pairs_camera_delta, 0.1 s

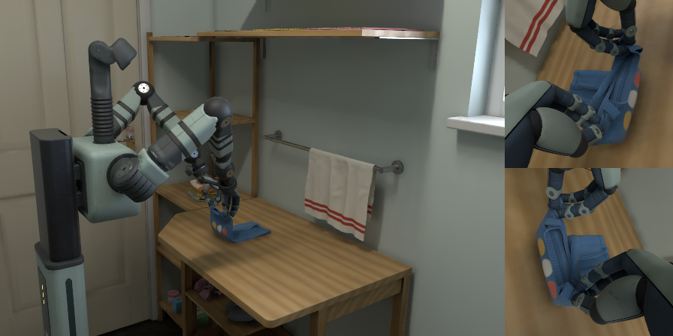R -93 165 1771, -13 98 15, 38 -9 92, 0, tips 14 36 103, 18 48 105, 4 48 105, -11 43 102. L -158 136 1863, -15 98 16, -99 -14 -7, 0, tips 14 -38 101, 17 -49 105, 3 -49 105, -11 -45 103. Base. Camera 726, 1 -97 -25

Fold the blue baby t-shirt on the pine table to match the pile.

R: position x=+7 y=-2 z=+4 rotation rx=-0.4 ry=-0.2 rz=+0.6 thumb thumb_x=+1 thumb_y=+16 thumb_z=-7 index index_x=-2 index_y=-12 index_z=-5 middle middle_x=+0 middle_y=-7 middle_z=-3 ring ring_x=+0 ring_y=-1 ring_z=+0 | L: position x=+7 y=-1 z=+4 rotation rx=-0.4 ry=-0.2 rz=+0.6 thumb thumb_x=+1 thumb_y=-13 thumb_z=-6 index index_x=+1 index_y=+11 index_z=-4 middle middle_x=+0 middle_y=+5 middle_z=-2 ring ring_x=+0 ring_y=+0 ring_z=+0 | base forward=+0 left=+0 turn_left=+0.0
